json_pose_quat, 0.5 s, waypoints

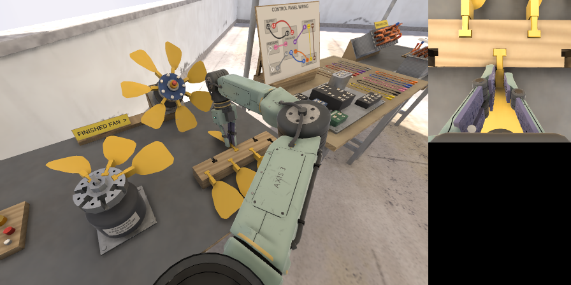R 756 -109 66, -33 -19 -93, -49 87 0, 13. Base. Camera 238 -6 557, 72 -5 -69, -7 -100 0
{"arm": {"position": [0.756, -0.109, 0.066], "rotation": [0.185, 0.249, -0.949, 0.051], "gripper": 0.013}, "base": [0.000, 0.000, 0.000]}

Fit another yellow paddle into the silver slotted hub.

{"arm": {"position": [0.748, -0.088, 0.126], "rotation": [0.189, 0.247, -0.949, 0.045], "gripper": 0.007}}
